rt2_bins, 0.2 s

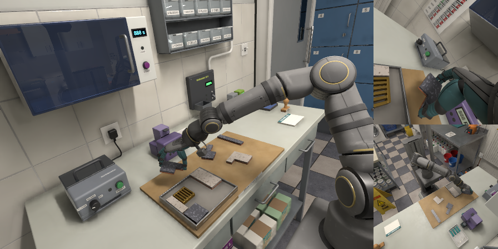R 546 157 83, 20 6 -98, 80 57 19, 71, tips 13 -1 105, 18 82 105, 3 83 105. Base. Camera 61 484 494, 69 -59 -41, -69 -72 -13

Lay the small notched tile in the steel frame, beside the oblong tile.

0 124 128 130 135 136 80 79 128 128 128 128 128 128 128 128 128 128 128 128
